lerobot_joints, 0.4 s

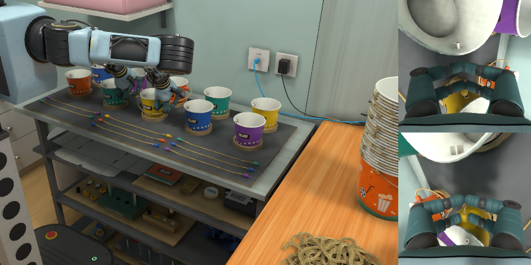R joints 84 64 -112 114 -133 46 72, 511 -246 70, 50 10 -86, -87 8 -49, 0, tips 19 -7 109, 19 7 108, -19 12 109, -19 -12 109. L joints 65 3 -90 83 -147 82 79, 513 -68 76, 53 2 -85, 85 -10 53, 0, tips 19 4 110, 19 -7 111, -19 -7 110, -19 7 110. Torso joints 648. Base. Camera -575 -1010 707, 75 44 -50, 51 -86 1
{"right_j1.pos": 83.7, "right_j2.pos": 64.2, "right_j3.pos": -111.8, "right_j4.pos": 113.8, "right_j5.pos": -132.9, "right_j6.pos": 46.2, "right_j7.pos": 72.2, "right_grip.pos": 0, "right_thumb_x.pos": 18.6, "right_thumb_y.pos": -7.0, "right_thumb_z.pos": 108.5, "right_index_x.pos": 18.6, "right_index_y.pos": 7.1, "right_index_z.pos": 108.0, "right_middle_x.pos": -18.6, "right_middle_y.pos": 12.0, "right_middle_z.pos": 109.2, "right_ring_x.pos": -18.6, "right_ring_y.pos": -12.2, "right_ring_z.pos": 109.0, "left_j1.pos": 65.2, "left_j2.pos": 3.1, "left_j3.pos": -90.3, "left_j4.pos": 82.8, "left_j5.pos": -146.6, "left_j6.pos": 82.3, "left_j7.pos": 79.2, "left_grip.pos": 0, "left_thumb_x.pos": 18.6, "left_thumb_y.pos": 3.6, "left_thumb_z.pos": 109.9, "left_index_x.pos": 18.6, "left_index_y.pos": -7.2, "left_index_z.pos": 111.4, "left_middle_x.pos": -18.6, "left_middle_y.pos": -6.6, "left_middle_z.pos": 109.5, "left_ring_x.pos": -18.6, "left_ring_y.pos": 7.1, "left_ring_z.pos": 109.6, "t1.pos": 647.8, "forward.pos": 0.0, "left.pos": 0.0, "turn_left.pos": 0.0}

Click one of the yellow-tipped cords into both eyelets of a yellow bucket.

{"right_j1.pos": 83.7, "right_j2.pos": 64.2, "right_j3.pos": -111.8, "right_j4.pos": 113.8, "right_j5.pos": -132.9, "right_j6.pos": 46.2, "right_j7.pos": 72.2, "right_grip.pos": 0, "right_thumb_x.pos": 18.6, "right_thumb_y.pos": -5.4, "right_thumb_z.pos": 107.2, "right_index_x.pos": 18.6, "right_index_y.pos": 5.0, "right_index_z.pos": 106.5, "right_middle_x.pos": -18.6, "right_middle_y.pos": 8.1, "right_middle_z.pos": 106.5, "right_ring_x.pos": -18.6, "right_ring_y.pos": -7.3, "right_ring_z.pos": 106.5, "left_j1.pos": 65.3, "left_j2.pos": 2.9, "left_j3.pos": -90.2, "left_j4.pos": 81.8, "left_j5.pos": -146.6, "left_j6.pos": 81.6, "left_j7.pos": 78.6, "left_grip.pos": 0, "left_thumb_x.pos": 18.6, "left_thumb_y.pos": 0.0, "left_thumb_z.pos": 106.7, "left_index_x.pos": 18.6, "left_index_y.pos": 1.1, "left_index_z.pos": 106.2, "left_middle_x.pos": -18.6, "left_middle_y.pos": -2.6, "left_middle_z.pos": 106.4, "left_ring_x.pos": -18.6, "left_ring_y.pos": 2.2, "left_ring_z.pos": 106.5, "t1.pos": 647.8, "forward.pos": 0.0, "left.pos": -0.1, "turn_left.pos": 0.0}
